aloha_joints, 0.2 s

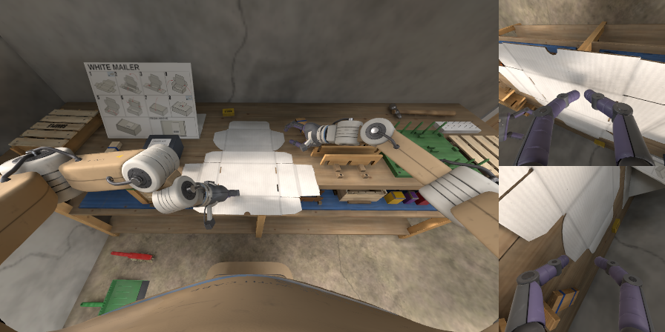R joints 55 31 -52 70 -40 -11 50, 618 -168 65, 61 54 -58, 37 46 81, 40, tips 0 -29 146, 0 28 147. L joints 66 26 -85 123 -69 -49 82, 364 61 33, 43 -38 -82, 6 92 -39, 6, tips 0 12 146, 0 -11 147. Torso joints 471. Base. Head 0 52. Camera 99 -1 533, 61 0 -79, 0 -100 0
[1.159, 0.446, -1.476, 2.144, -1.204, -0.856, 1.429, 0.04, 0.000, 0.012, 0.146, 0.000, -0.011, 0.147, 0.962, 0.547, -0.915, 1.227, -0.692, -0.195, 0.866, 0.32, 0.000, -0.029, 0.146, 0.000, 0.028, 0.147, 0.471, 0.000, 0.000, 0.000, -0.001, 0.909]

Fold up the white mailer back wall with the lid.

[1.083, 0.433, -1.464, 2.092, -1.121, -0.868, 1.288, 0.05, 0.000, 0.011, 0.147, 0.000, -0.011, 0.147, 0.926, 0.534, -0.892, 1.131, -0.637, -0.060, 0.826, 0.32, 0.000, -0.029, 0.146, 0.000, 0.028, 0.147, 0.472, 0.000, 0.000, 0.000, -0.001, 0.909]
